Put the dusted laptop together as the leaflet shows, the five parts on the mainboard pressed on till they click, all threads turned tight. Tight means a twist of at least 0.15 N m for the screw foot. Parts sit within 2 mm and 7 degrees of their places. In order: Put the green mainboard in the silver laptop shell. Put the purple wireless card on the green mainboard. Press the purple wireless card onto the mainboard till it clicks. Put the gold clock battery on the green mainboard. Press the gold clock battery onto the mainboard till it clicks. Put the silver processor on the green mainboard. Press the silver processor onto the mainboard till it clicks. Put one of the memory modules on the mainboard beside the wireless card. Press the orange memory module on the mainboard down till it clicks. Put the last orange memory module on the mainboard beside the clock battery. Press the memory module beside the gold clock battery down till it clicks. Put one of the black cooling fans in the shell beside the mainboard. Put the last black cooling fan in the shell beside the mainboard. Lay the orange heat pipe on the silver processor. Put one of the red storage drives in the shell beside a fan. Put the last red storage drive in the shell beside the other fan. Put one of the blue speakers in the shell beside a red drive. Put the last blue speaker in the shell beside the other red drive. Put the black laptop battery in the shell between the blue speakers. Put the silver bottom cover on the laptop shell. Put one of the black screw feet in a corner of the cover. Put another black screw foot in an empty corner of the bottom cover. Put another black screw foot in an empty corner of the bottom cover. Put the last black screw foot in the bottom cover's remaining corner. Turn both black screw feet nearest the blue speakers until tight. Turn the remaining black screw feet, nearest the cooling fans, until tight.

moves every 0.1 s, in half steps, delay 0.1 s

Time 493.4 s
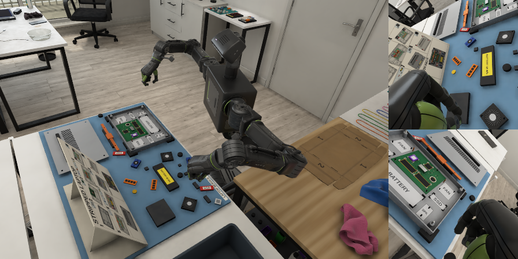C539 R454694597499600499431499428017t517524607i517570608m507543574r490540565l479539559e517666671 L521681409500600500590500457000t513457623i518447626m506456568r490459561l478460555e604665419

R515464624500488498500e573502514
R516466622500488498500e560504509
R514468614502490500500e542504505
R512470602502490500500
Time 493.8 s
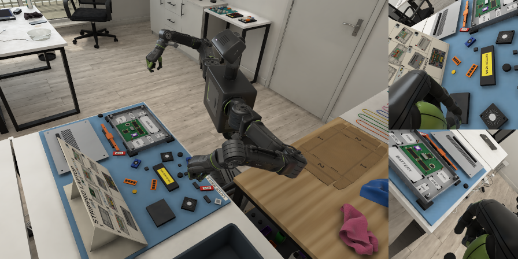C539 R459685627499600499438499422017t517524607i517570608m507543574r490540566l479539559e536666675 L521681409500600500590500457000t513457623i518447626m506456568r490459561l478460555e604665419

R508478578502492500500
R504486552
R500494527502498500500
hold
